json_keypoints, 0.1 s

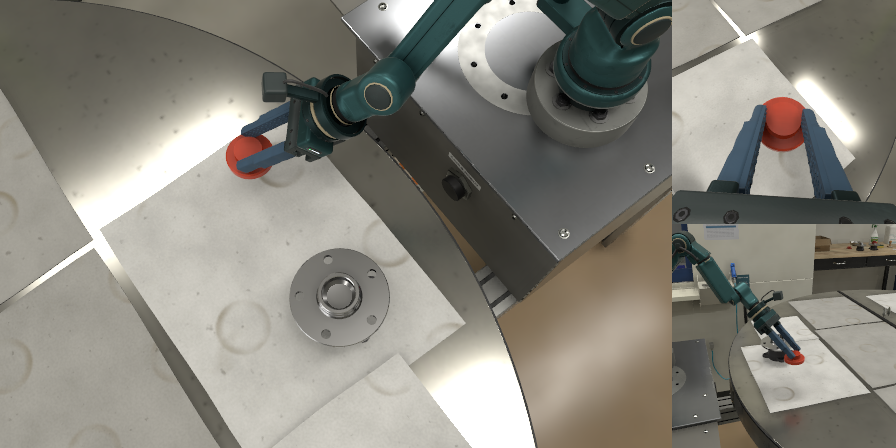R 416 -179 135, 55 -47 -69, -65 -76 0, 35. Camera 512 198 879, -16 -29 -94, -81 59 -5
{"arm": {"points": [350.1, -122.5, 218.3, 433.8, -158.1, 135.3, 397.7, -200.2, 135.4]}}

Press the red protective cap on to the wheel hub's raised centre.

{"arm": {"points": [350.0, -112.3, 219.3, 431.0, -150.9, 136.3, 401.5, -185.9, 136.4]}}
